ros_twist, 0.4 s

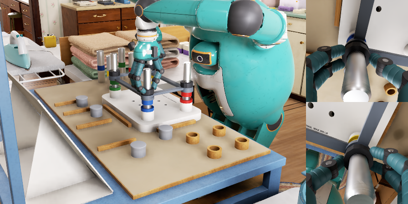R 306 -116 141, 1 0 -100, 42 -91 1, 33, tips 0 -25 144, 12 25 146, -12 25 146. L 456 122 145, -1 0 -100, -99 -15 1, 33, tips 0 25 145, 12 -24 146, -12 -25 146. Base. Camera 1012 1100 516, -47 -81 -35, -86 51 0

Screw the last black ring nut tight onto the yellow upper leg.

right_twist: {linear: {x: 0.001, y: 0.001, z: 0.000}, angular: {x: 0.01, y: -0.01, z: -0.06}}
right_gripper: {position: 0.018}
right_thumb: {thumb_x: 0.000, thumb_y: 0.000, thumb_z: 0.000}
right_index: {index_x: 0.000, index_y: 0.000, index_z: 0.000}
right_middle: {middle_x: 0.000, middle_y: 0.000, middle_z: 0.000}
left_twist: {linear: {x: -0.001, y: 0.004, z: -0.001}, angular: {x: -0.01, y: 0.00, z: -2.12}}
left_gripper: {position: 0.018}
left_thumb: {thumb_x: 0.000, thumb_y: 0.000, thumb_z: 0.000}
left_index: {index_x: 0.000, index_y: 0.000, index_z: 0.000}
left_middle: {middle_x: 0.000, middle_y: 0.000, middle_z: 0.000}
cmd_vel: {linear: {x: 0.000, y: 0.000}, angular: {z: 0.000}}
